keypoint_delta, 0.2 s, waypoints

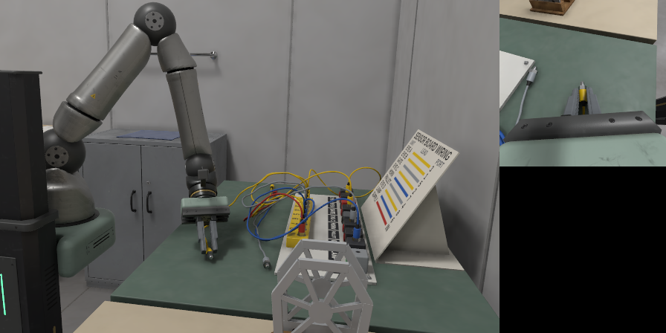R -83 386 932, 17 69 -71, -97 0 -24, 14. Base. Camera 413, 1 21 98, 100 -3 0

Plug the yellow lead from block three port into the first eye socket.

R510471505477506501504506509
